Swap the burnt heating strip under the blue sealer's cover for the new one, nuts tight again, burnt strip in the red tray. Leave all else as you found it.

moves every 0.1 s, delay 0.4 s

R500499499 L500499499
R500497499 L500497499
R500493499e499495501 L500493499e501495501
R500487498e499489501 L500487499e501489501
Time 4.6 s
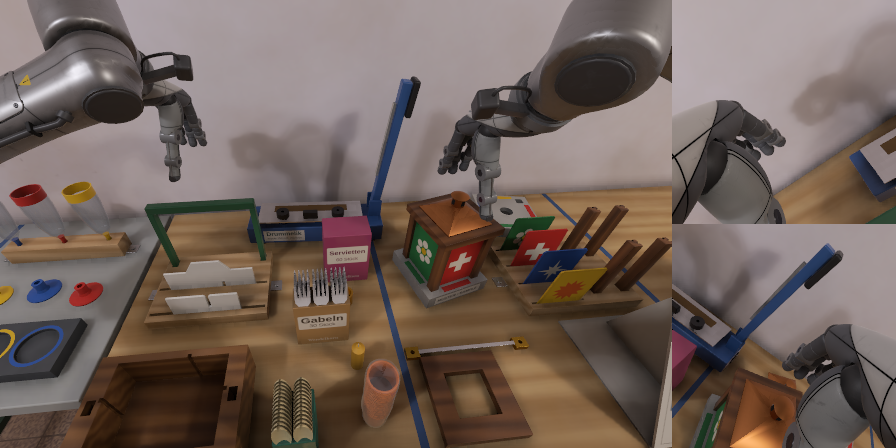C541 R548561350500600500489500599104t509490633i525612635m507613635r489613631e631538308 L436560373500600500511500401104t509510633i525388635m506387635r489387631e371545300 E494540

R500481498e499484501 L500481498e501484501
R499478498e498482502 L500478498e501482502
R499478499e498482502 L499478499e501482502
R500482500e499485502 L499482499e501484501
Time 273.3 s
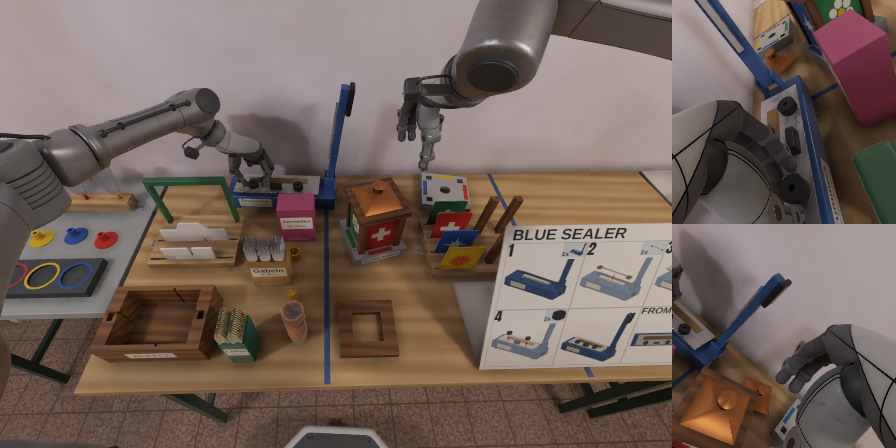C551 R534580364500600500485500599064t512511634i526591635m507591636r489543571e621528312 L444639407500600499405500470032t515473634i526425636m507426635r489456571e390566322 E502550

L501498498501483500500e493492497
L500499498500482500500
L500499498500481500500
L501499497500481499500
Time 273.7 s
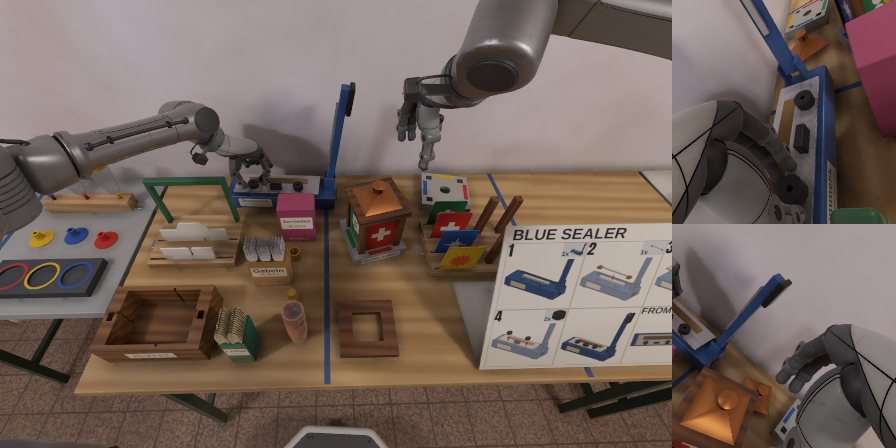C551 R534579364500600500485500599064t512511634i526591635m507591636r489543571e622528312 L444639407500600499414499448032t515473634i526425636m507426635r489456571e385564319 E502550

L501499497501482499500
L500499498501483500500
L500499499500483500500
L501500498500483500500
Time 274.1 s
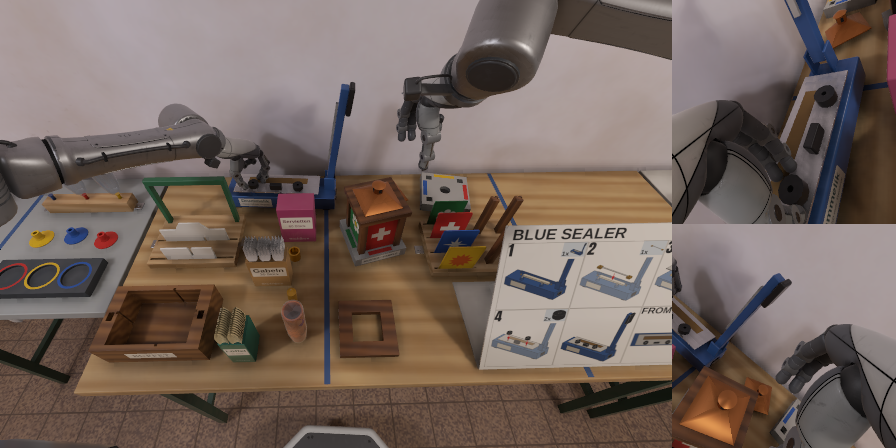C551 R534579364500600500485500599064t512511634i526591635m507591636r489543571e621528312 L444639407500600499431499427032t515473634i526425636m507426635r489456571e382562317 E502550

L501499498501483500500
L500499498501483500500
L500498499500483500500
L501499499500483500500
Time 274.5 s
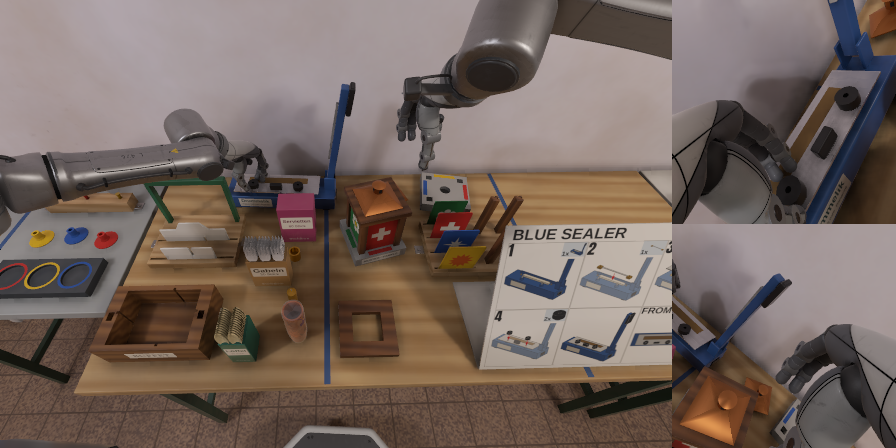C551 R534579364500600500485500599064t512511634i526591635m507591636r489543571e622528312 L444639406500600500452500412032t515473634i526425636m507426635r489456571e381566315 E502550

L501499498500483500500
L500499498500483500500
L500499499500482500500
L500500498500482501500e511507506
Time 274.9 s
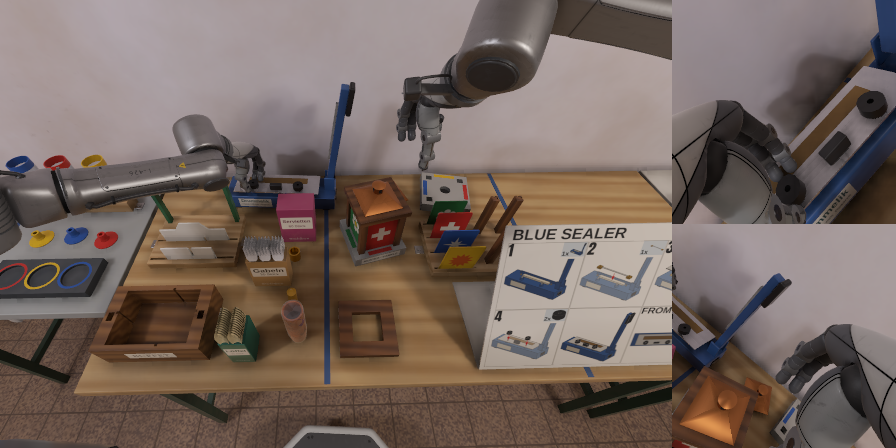C551 R534579364500600500485500599064t512511634i526591635m507591636r489543571e622528312 L444639406500600500476500403032t515473634i526425636m507426635r489456571e382572314 E502550

L501499498500482501500
L501498499500483501500
L500499499500483500500
L501499498500482500500
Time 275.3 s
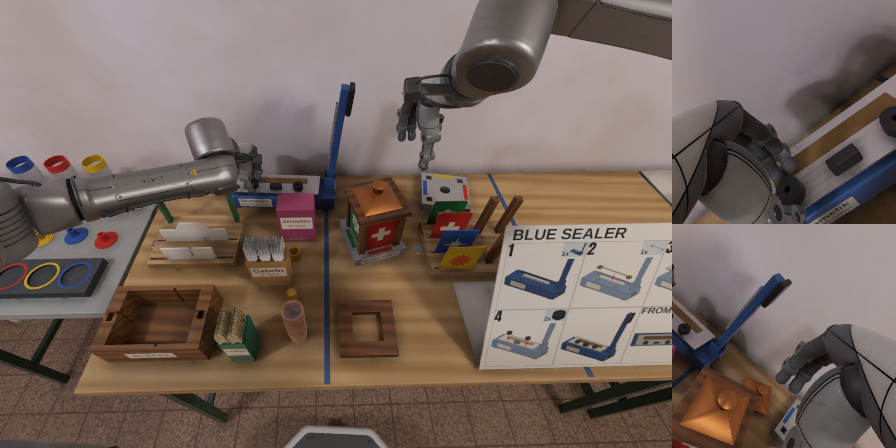C551 R534579364500600500485500599064t512511634i526591635m507591636r489543571e621528312 L444639406501600500502500400032t515473634i526425636m507426635r489456571e384575315 E502550

L500499498500482501500
L500499498500483501500
L500499499500475500500e523507511
L501500499500460500500
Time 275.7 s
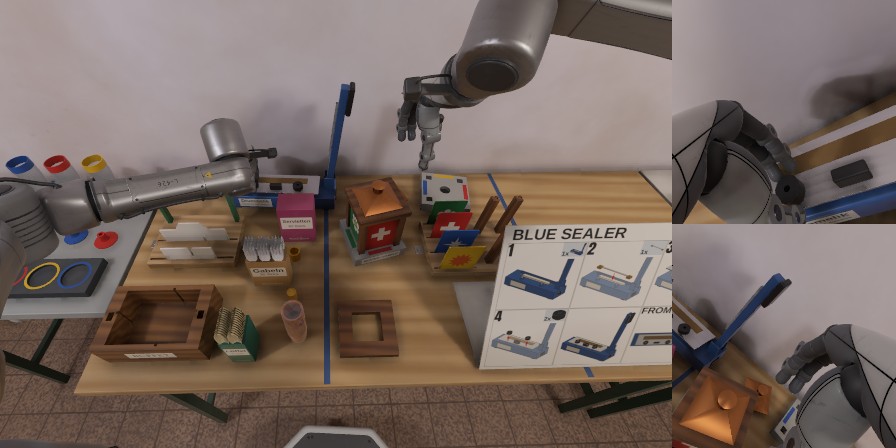C551 R534579364500600500485500599064t512511634i526591635m507591636r489543571e621528312 L444639406501600500531500405032t515473634i526425636m507426635r489456571e389579317 E502550

L501499500500450501500
L502499500500446501500e559510522
L502499499499453501500t501497500i500505500m500503500
L501499498499467501500t501493500i500508500m500507500
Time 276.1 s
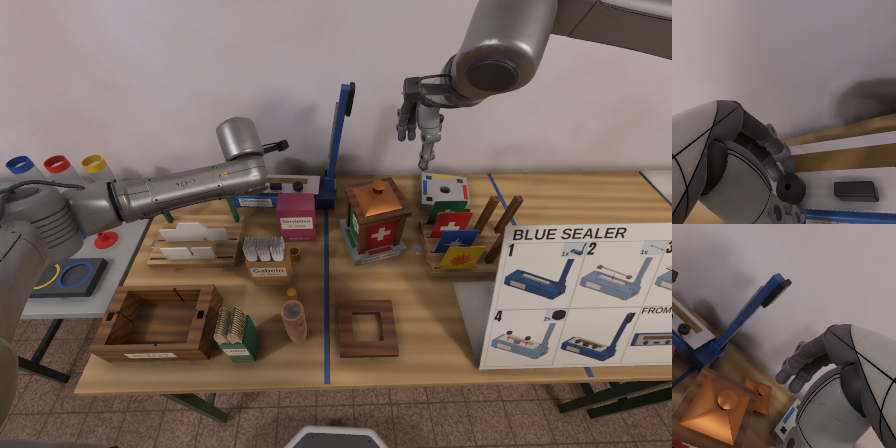C551 R534580365500600500485500599064t512511634i526591635m507591636r489543571e622528312 L444639406501600500559500419032t515473634i526425636m507426635r489456571e398583321 E502550

L500498498500493501500t502490500i500511499m500509500
L499498498500526501500i500503499m500507500
L499499498500547500500t500496498i499504498m500501498e453492487
L499500498500554500500t501488495i498507497m499504496r500500497
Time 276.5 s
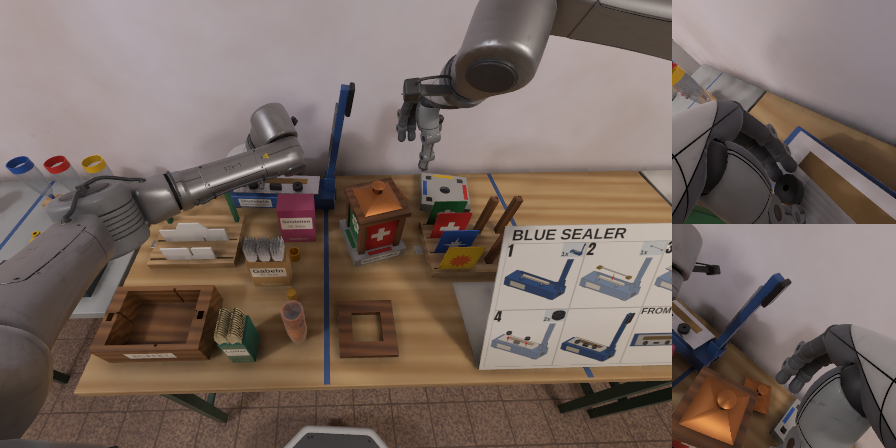C551 R534580364500600500485500599064t512511634i526591635m507591636r489543571e621528312 L444639406501600500597499477028t515472634i526428636m507427635r489456571e417586327 E502550

L499499499500555500500t502481492i498512496m499508495
L500498499500556499500t501481494m500508497r500500497e453481481
L500498498500544499500t501482494r500500497
L500497499501522499500t501482494r500500497
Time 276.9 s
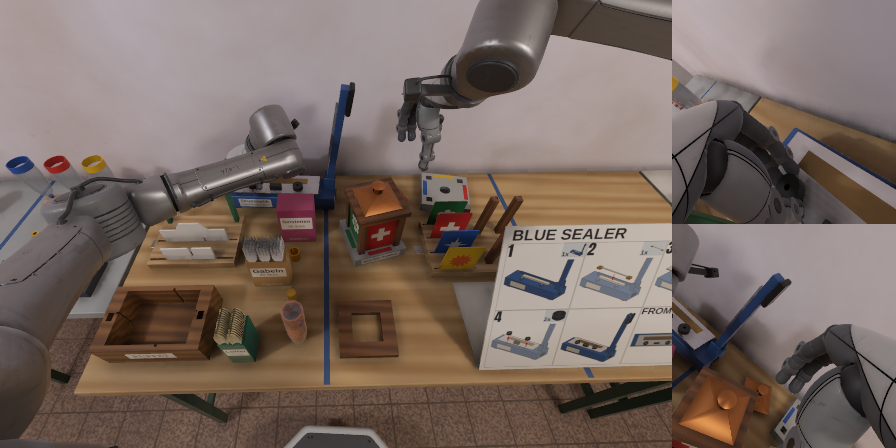C551 R534579364500600500485500599064t512511634i526591635m507591636r489543571e622528312 L444639406499600500575500433020t516467634i526431635m507431635r489456570e402583323 E502550

L500498499t501482494m500508497r500500497
Lt501482494r500499497
Lt501482494r500499497
Lt501482494r500499497
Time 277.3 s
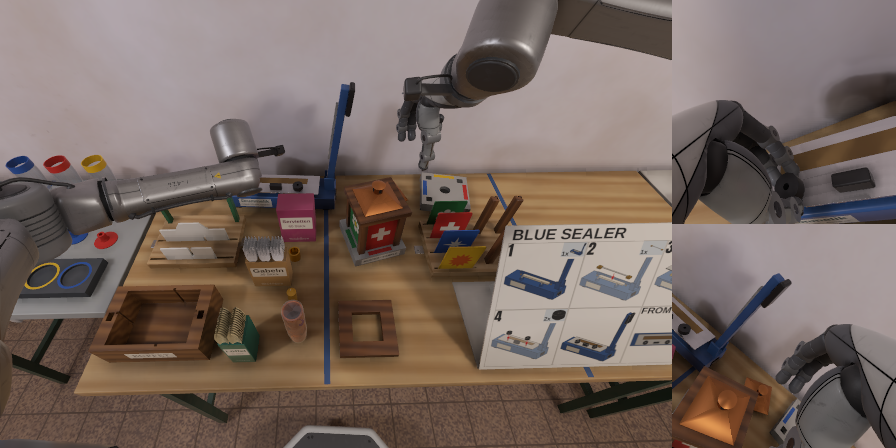C551 R534579364500600500485500599064t512511634i526591635m507591636r489543571e622528312 L444639405499600500526500403018t516466633i527432635m507431634r489456566e388578317 E502550

Lt501482494
L500497499t501482494r500499498
Lt501482494
Lt501482494r499499499
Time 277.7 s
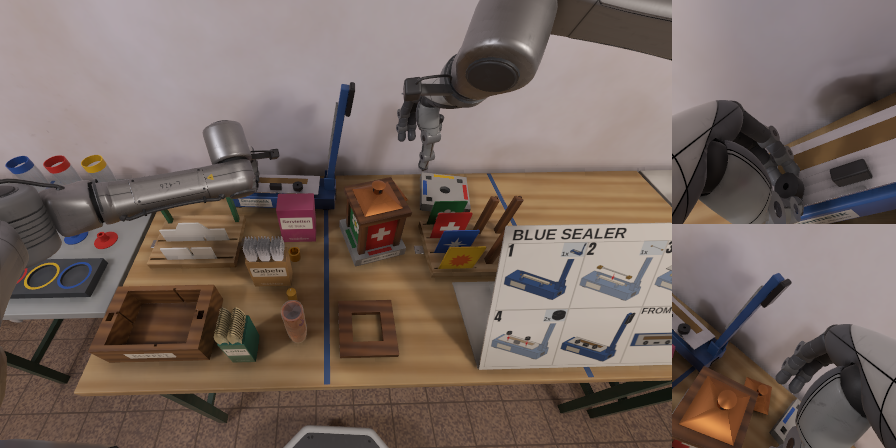C551 R534580364500600500485500599064t512511634i526591635m507591636r489543571e621528312 L444639405500600500524500403018t516466633i527432635m507431634r489455563e387578316 E502550

Lt501482494
Lt501482494r500499500
L500497499500504500500t501482494
L500497499500522500500t501482494
L500498499499542500500t501482494
L500498499499553500500t500482494e483470497
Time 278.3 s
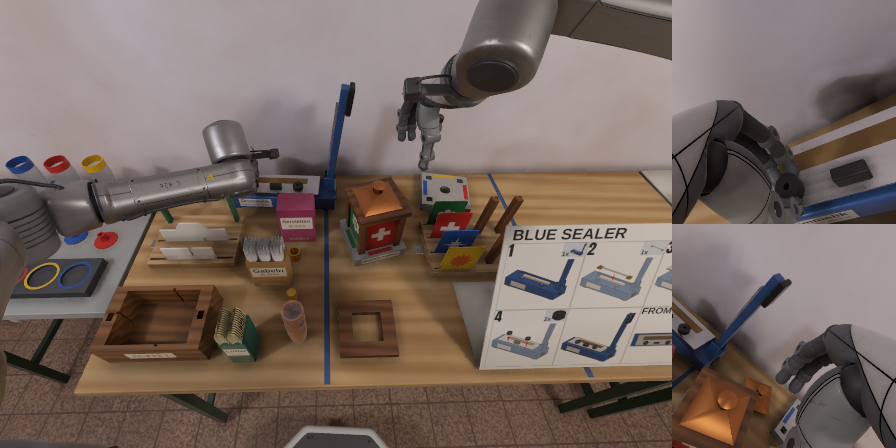C551 R534579364500600500485500599064t512511634i526591635m507591636r489543571e621528312 L444639405500600500524500403018t516466633i527432635m507432634r489453560e387578316 E502550

L500498498500554499500t500482494e491458506
L500498499500546498500t500482494
L499498500500538499500t500482494
L499497500500535500500t500482494
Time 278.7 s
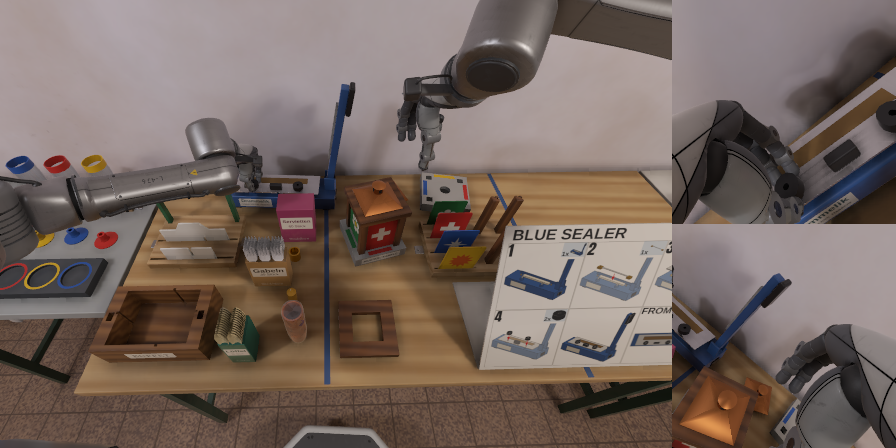C551 R534579364500600500485500599064t512511634i526591635m507591636r489543571e622528312 L444639405499600499473499404018t516466633i527432635m507432634r489453560e381570314 E502550

L500497500500535500500t500482494
L500497500500539500500t500482494i497511497
L500498500499546500500t500482494
L501498500499548499500t500488497i498508498m500505499
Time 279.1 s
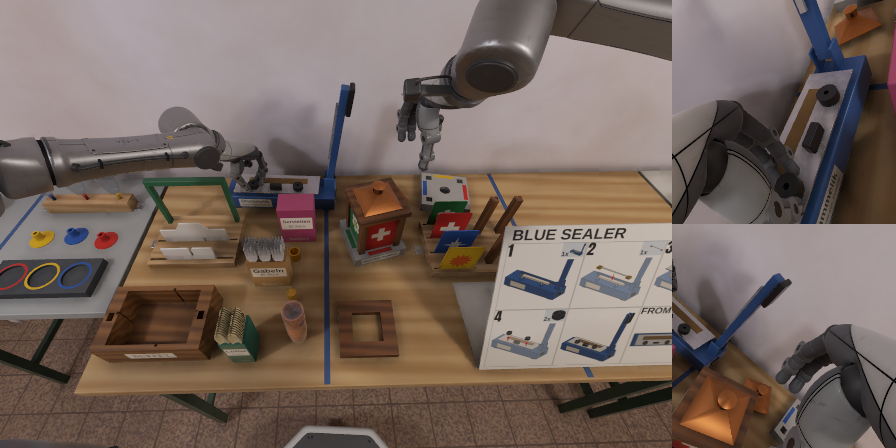C551 R534580364500600500485500599064t512511634i526591635m507591636r489543571e621528312 L443639406499600500423499437018t516466633i527432635m507432634r489453560e383559319 E502550

L502497499499538499500t500498499i500503499m500501499
L502497498499524500500t500501500i500500499m500500499
L501498498500511500500t500501500
Li500499500m500499500
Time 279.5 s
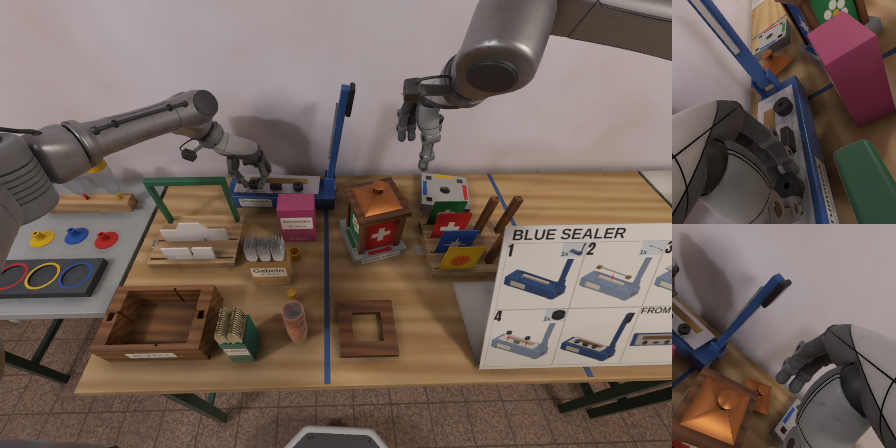C551 R534580365500600500485500599064t512511634i526591635m507591636r489543571e622528312 L444639406500600500400500494019t516466633i526431636m507431635r489453560e397565327 E502550

L500498497t500500499m500498500
Lt500502499i500497500m500496500
Lt500503500
Lm500499500
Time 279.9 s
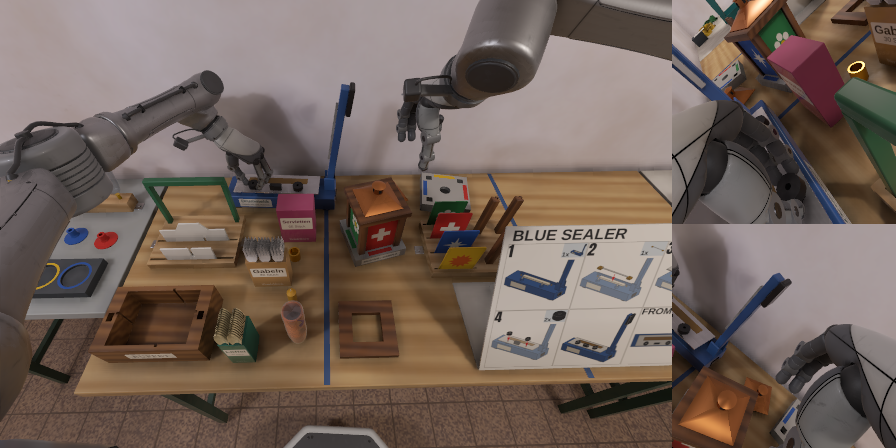C551 R534580364500600500485500599064t512511634i526591635m507591636r489543571e621528312 L444639406501600500401501516022t515469634i527430635m507431634r489453560e405566330 E502550

Li500498500m500500501r500502504
L500499497i499499500m500499501r500501505
Lt500501501r500501506
Lr500501506
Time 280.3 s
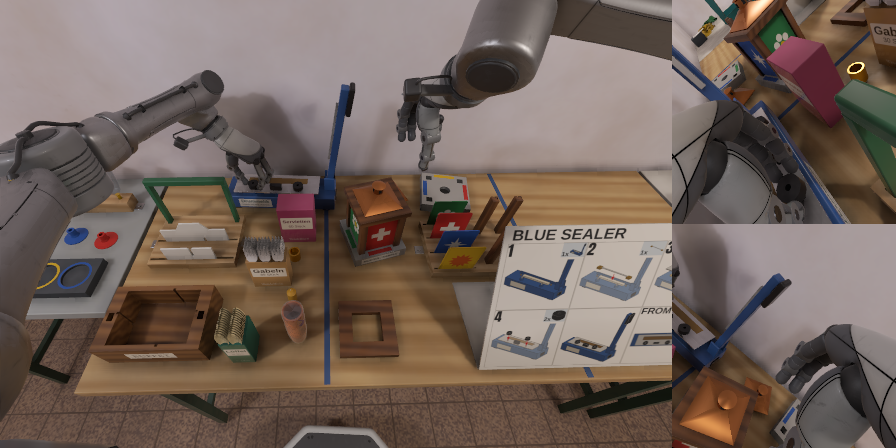C551 R534580364500600500485500599064t512511634i526591635m507591636r489543571e621528312 L444639406501600500401500516028t515471633i527427635m507427634r489453560e406566330 E502550

Lr500501505
Lr500501504
L500499499500484501500r500501502
L500499499500463501500
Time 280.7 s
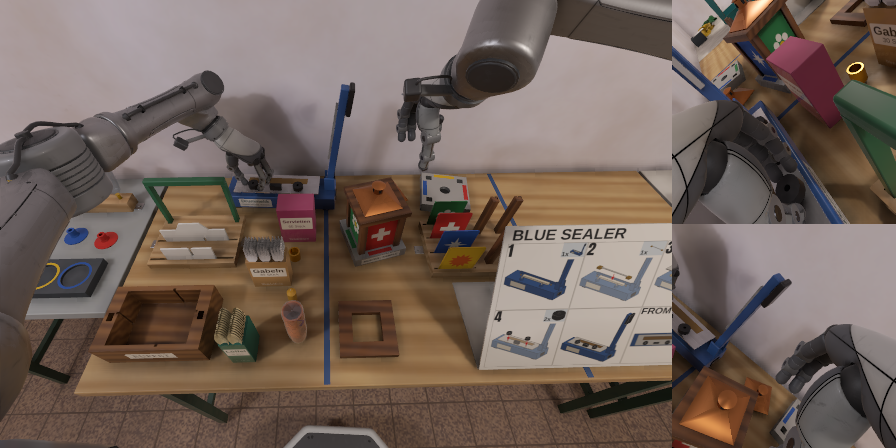C551 R534580364500600500485500599064t512511634i526591635m507591636r489543571e621528312 L444639406500600500401500516030t515473634i526426635m507426635r489455567e405566330 E502550

L499499497500453500500e451490475
L499498496501454499500
L501498497501458499500
L503499498501462499500
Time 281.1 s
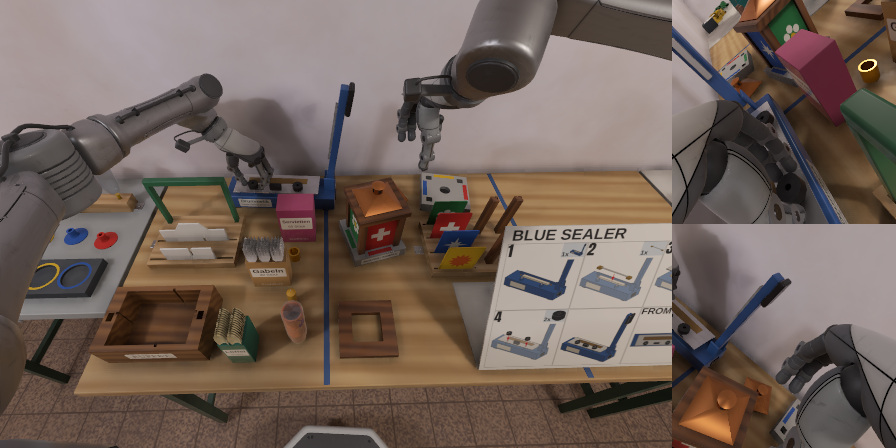C551 R534580364499600500485500599064t512511634i526591635m507591636r489543571e621528312 L443639406498600500400498491030t515473634i526426635m507426635r489457571e396566325 E502550

L503499498501464499500e488502490
L503499497501464499500
L502499497502462499500
L501499499502458500500
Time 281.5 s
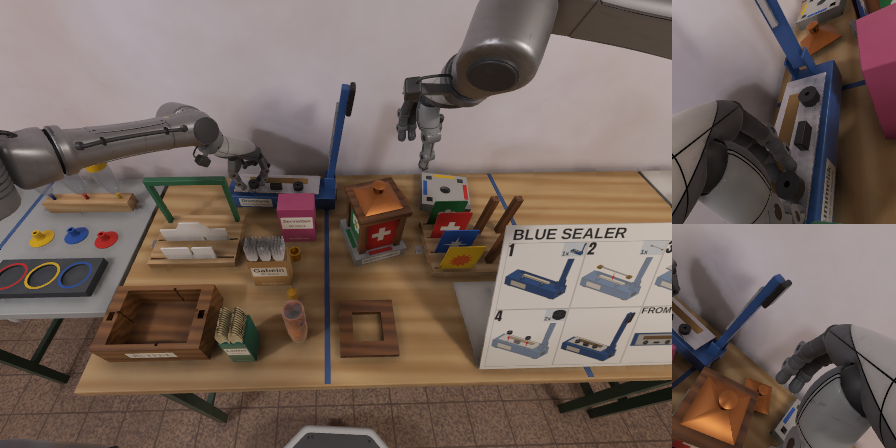C551 R534579364500600500485500599064t512511634i526591635m507591636r489543571e622528312 L443639406499600499425498434030t515473634i526426635m507426635r489457571e383558319 E502550

L501499499501452500500
L502499500501447500500
L502499500501445501500e534524516
L502499499500446501500
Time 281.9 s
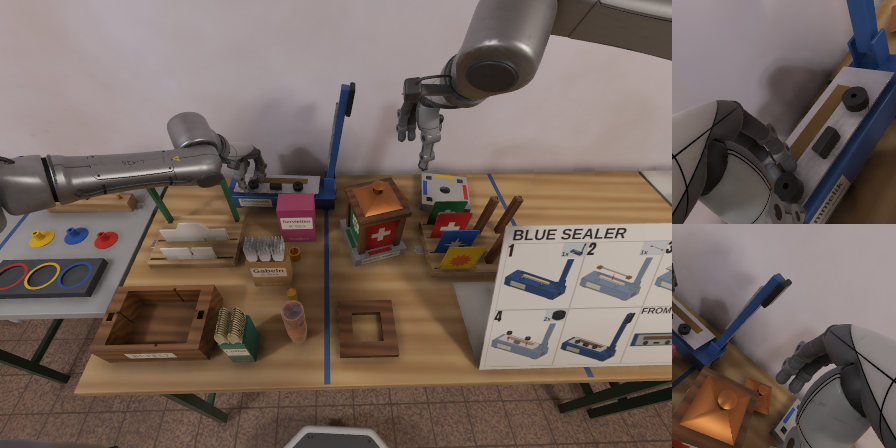C551 R534580364500600500485500599064t512511634i526591635m507591636r489543571e622528312 L444639405500600499472499404030t515473634i526426635m507426635r489457571e381567315 E502550

L502498499500446501500
L502499499500446502500e554516523
L501499499500446502500t500499500
L501498499500454502500t501495500i500503500m500503500
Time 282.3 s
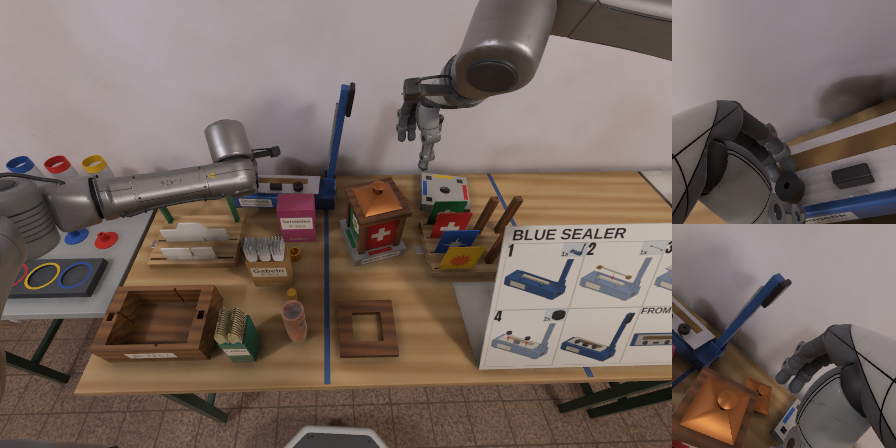C551 R534580365500600500485500599064t512511634i526591635m507591636r489543571e621528312 L444639405501600500548499412030t515473634i526426635m507426635r489457571e392578319 E502550

L501499498499468501500t501492500i500507500m500507500
L501499498500496501500t502490500i500509500m500510500e509497504
L500499498500528501500t500498500i500507500m500499500
L499499498500547500500t500493498i499502499m500504498r500500499
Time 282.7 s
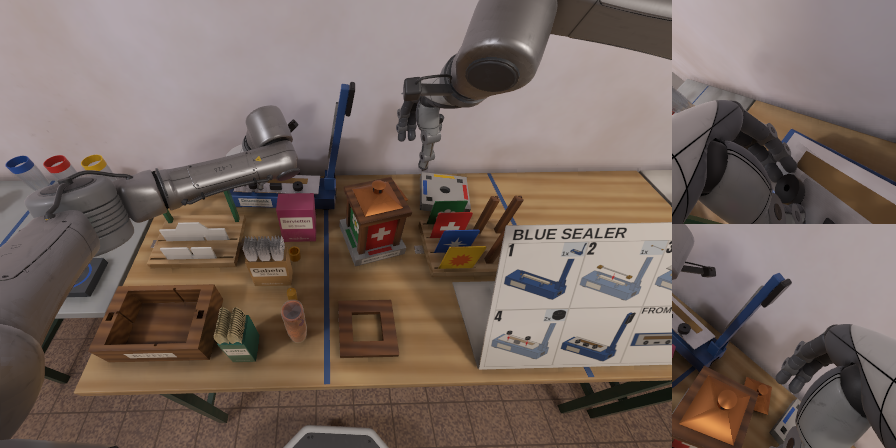C551 R534579364500600500485500599064t512511634i526591635m507591636r489543571e621528312 L444639406501600500595499468028t515471634i526427635m507427635r489457571e412584327 E502550

L499499498500553500500t501484495i498505498m500508496r500500497e451488483
L499499498500554500500t502478492i498508496m500511495r500500497
L499499498500554500500t502480493r500500497
L499499498500555499500t502479493i499510497m499512496r500500497e462480482
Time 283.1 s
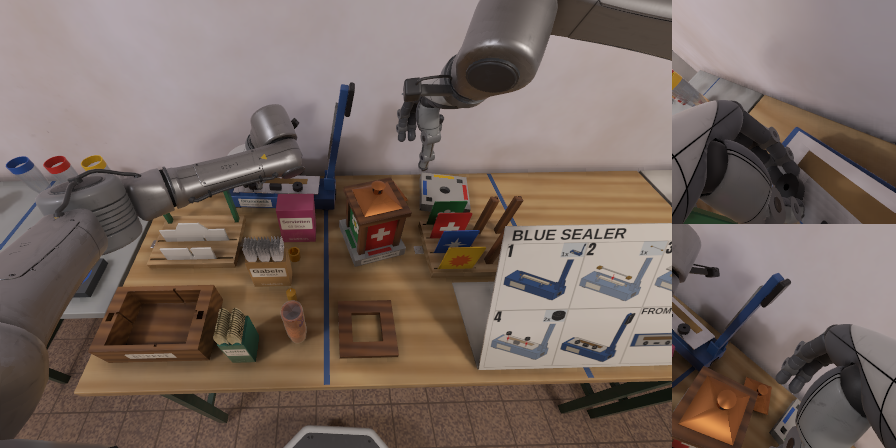C551 R534580364500600500485500599064t512511634i526591635m507591636r489543571e621528312 L444639406500600500583500445021t516467635i526432636m507429636r489457571e405582325 E502550

L499498499500555499500t502479493r500500497
L499498499500554499500t502479493r500500497
L500499499499553498500t502479492r500499497e490465503
L500499499500548498500t502479493r500499497e500458511
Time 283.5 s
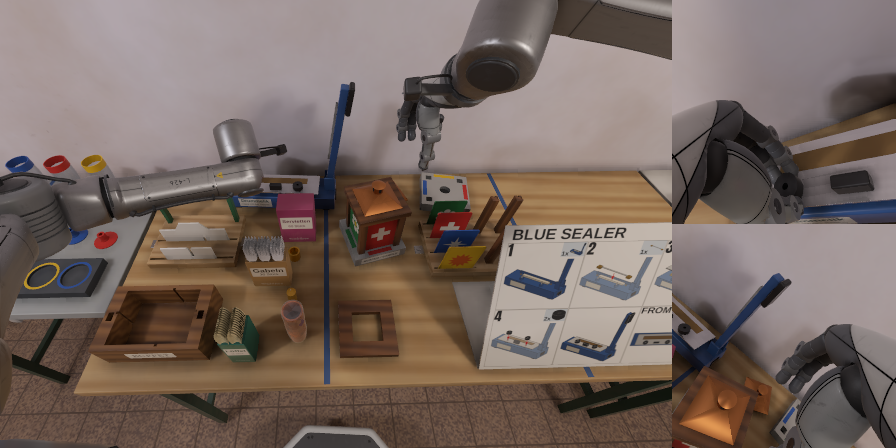C551 R534579364500600500485500599064t512511634i526591635m507591636r489543571e621528312 L444639405499600499518500402018t516465634i526432635m507430635r489457567e387575317 E502550

L499498500501539499500t501479493m500512495
L499498500500533499500t501479493r500499498
L500498501500533500500t501479493e516509511
L500498501500534500500t501479493r500499499e518528508
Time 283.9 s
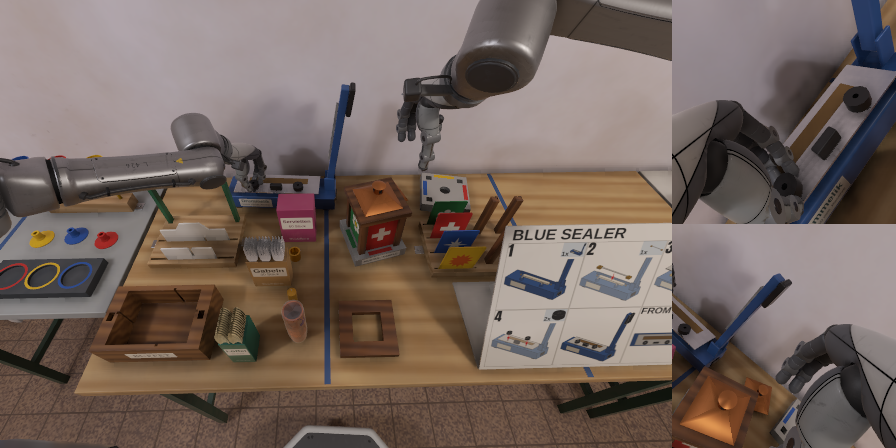C551 R534580365500600500485500599064t512511634i526591635m507591636r489543571e622528312 L444639405499600499445499416018t516465634i526433635m506430635r489456563e381560317 E502550

L499498501499539500500t501478492m500511496r500499499
L500499501499547500500t501479493
L501498500499544499500t500490497i499504499m500506498
L502498499499532499500t500501500i500501500m500501500r500501501
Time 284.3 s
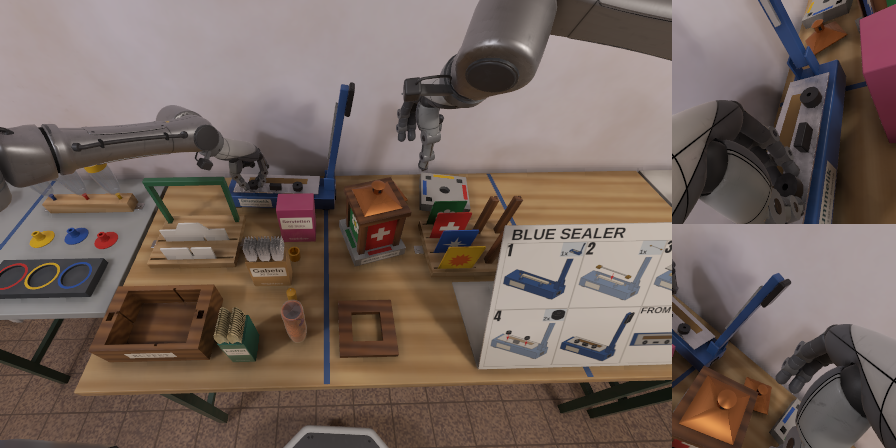C551 R534580365500600500485500599064t512511634i526591635m507591636r489543571e621528312 L444639406499600501412500453018t516466634i526433635m506431635r489455561e385560320 E502550

L502499499499504501500i499500500m500500499
L500498499499472501500t500501500i500499500m500499500e472496487
L499498498500456501500m500498500
L499499497501455500500t500500499i500499499m500498500
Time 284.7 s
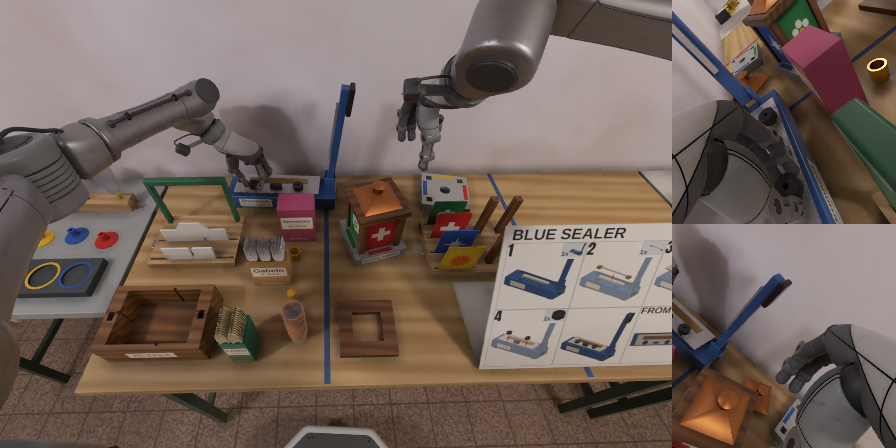C551 R534580365500600500485500599064t512511634i526591635m507591636r489543571e621528312 L444639406501600501400501510020t516467634i527432635m506430635r489454560e402567329 E502550

L500499497501457499500t499504500i499496499m500495500r500500501
L501499498501461499500t499505500i499495500m500496500r500501505
L502498498501464499500i499496500m500498500r500501506
L503499498500464499500t500501500i500499500r500501506e493515491
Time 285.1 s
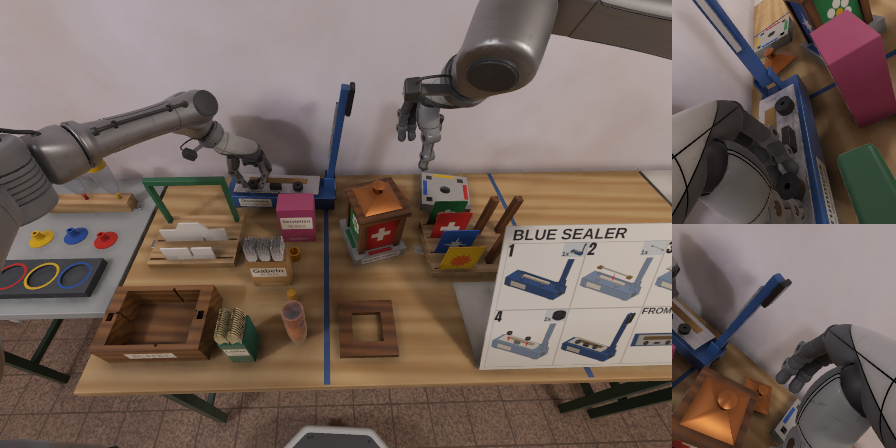C551 R534579364500600500485500599064t512511634i526591635m507591636r489543571e622528312 L444639406498600500408498460024t515469634i527430635m506429635r489455561e388562321 E502550

L502499498501462500500r500501505
L501499499501457500500
L501499500501451500500r500500502
L500499501501447501500
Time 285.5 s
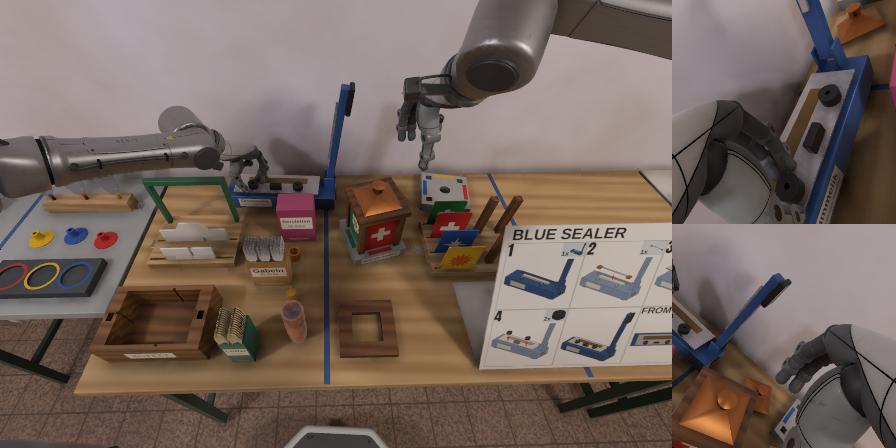C551 R534580364500600500485500599064t512511634i526591635m507591636r489543571e621528312 L444639405500600499443499418032t515473634i526425635m506425635r489456567e380561316 E502550

L501499501501446501500e533526515
L501499500501445501500
L501498500501445502500e548519522
L500498499500445502500
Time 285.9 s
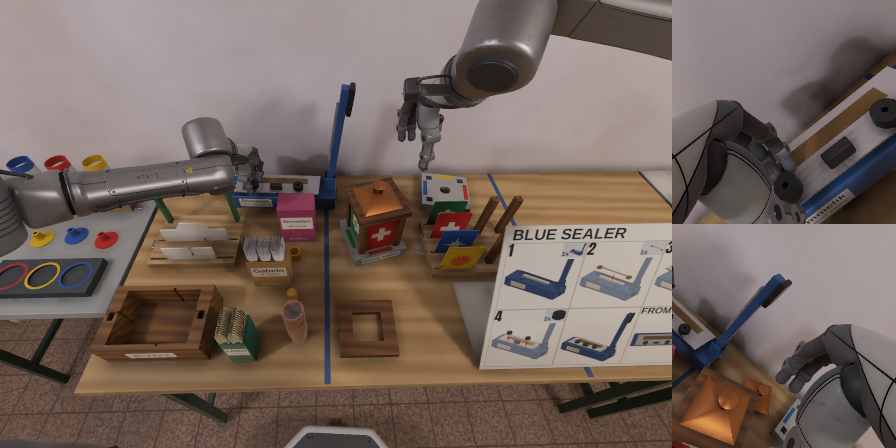C551 R534580365500600500485500599064t512511634i526591635m507591636r489543571e622528312 L444639405501600499507499400032t515473634i526425635m506425635r489457571e385574316 E502550

L500498500500445502500
L500499499500453502500t501496500i500502500m500503500e554509518
L501499498500466502500t501493500i500505500m500506500
L500498498500492501500t502491500i500508500m500509500
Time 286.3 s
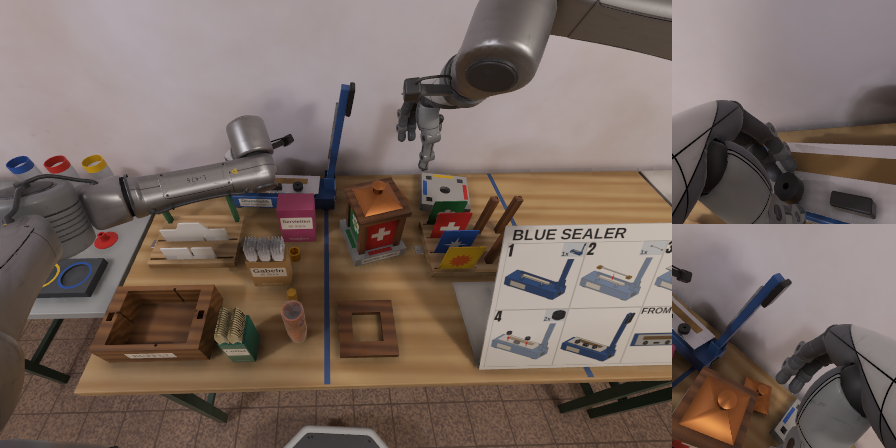C551 R534580364500600500485500599064t512511634i526591635m507591636r489543571e621528312 L444639405502600500576499435032t515473634i526425635m506425635r489457571e401582323 E502550

L499498498500524501500t501491500i500510500
L498499498500545501500t500500499i499499500m500501499e457490488
L498500498500553500500t501492497i499501499m500504498r500500499
L499500498500554500500t502483494i498505498m500507496r500500497
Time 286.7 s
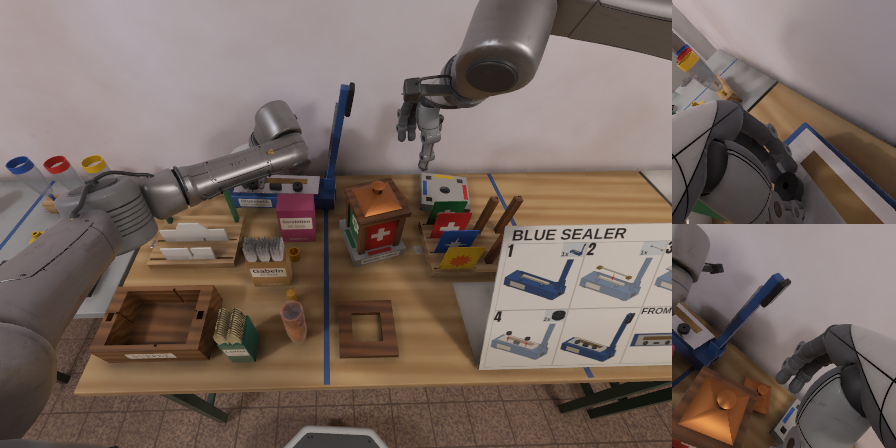C551 R534580364500600500485500599064t512511634i526591635m507591636r489543571e621528312 L444639405501600500597500475022t516467634i526429635m506429636r489457571e415584327 E502550

L499499498500554500500t502478493i499509497m500510496e456483481
L499499499500554499500t502480493r500500497
L499498499500554499500t502480493r500500497
L499498499500553499500t502480493m500510496r500500497e477474491
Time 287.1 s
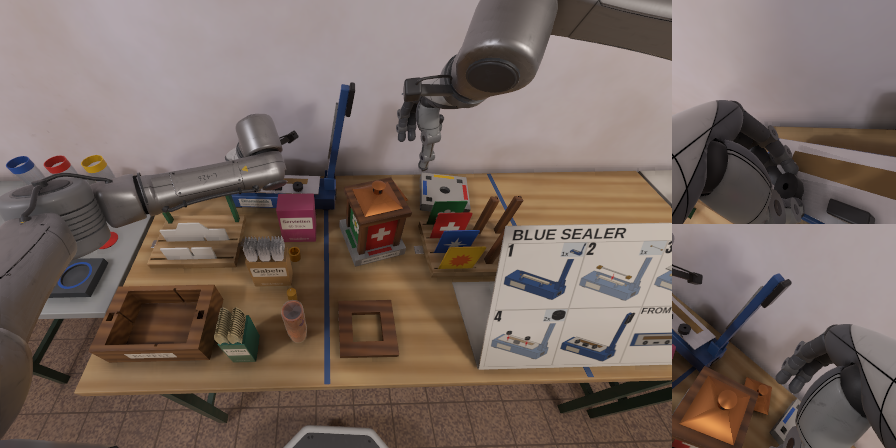C551 R534580364500600500485500599064t512511634i526591635m507591636r489543571e621528312 L444639405499600500556500417020t516466634i526431635m506430635r489456570e396580321 E502550

L500499499499553499500t501480494i498508498r500499497
L500499500499549498500t501481494r500499497e500459511
L499498500500541498500t501481493r500499497
L499498501501535499500t501480493r500499497
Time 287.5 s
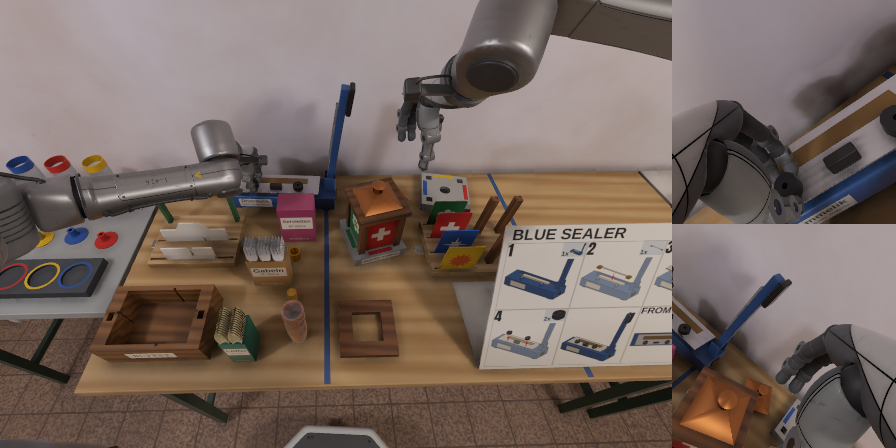C551 R534580365500600500485500599064t512511634i526591635m507591636r489543571e622528312 L444640405499600500481499402019t516465634i526431635m507430635r489456566e382570315 E502550

L500498501500534500500t501480493e517507512
L501498501500534500500t501480493r500499499e520527510
L500499501499539500500t501480493r500499499
L500499501499547500500t501481494i499507498
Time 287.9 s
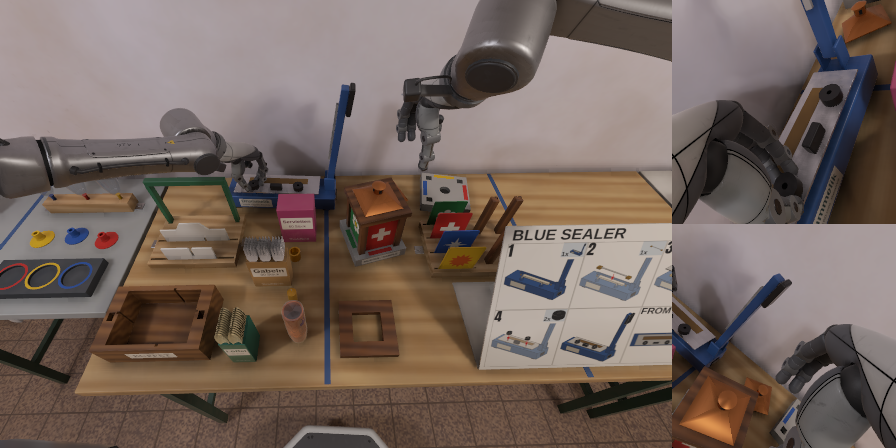C551 R534580365500600500485500599064t512511634i526591635m507591636r489543571e621528312 L444640405500600500426500432019t516465634i525431635m507430635r489455562e382557319 E502550

L502498500500544499500t500491498i499504499m500505499
L502498499499532499500t500501500i500501500m500501500r500501501
L502498499499518500500i500499500m500499500
L502498498499507501500t500500499
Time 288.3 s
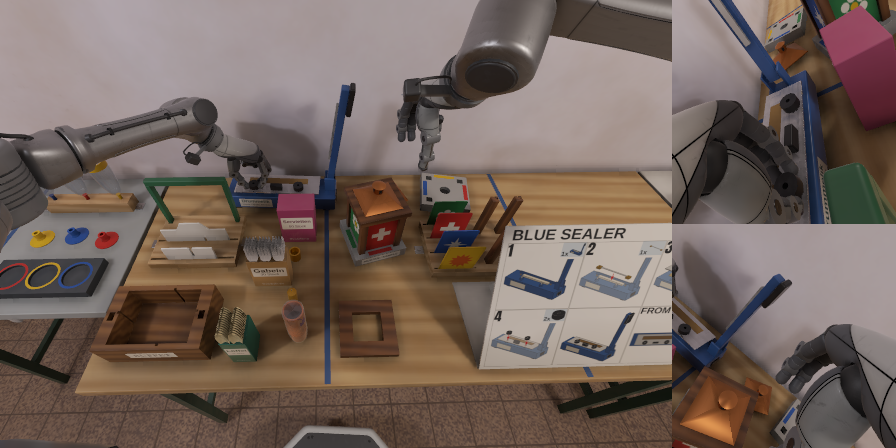C551 R534580365500600500485500599064t512511634i526591635m507591636r489543571e622528313 L444640406499600500401499485019t516466634i526431635m507430635r489454560e394566325 E502550

Lt500499500i500499500m500498500
Lt500499500i500498500m500498500
L500499497t500501500i500497500m500497500
Lt500501499m500499500
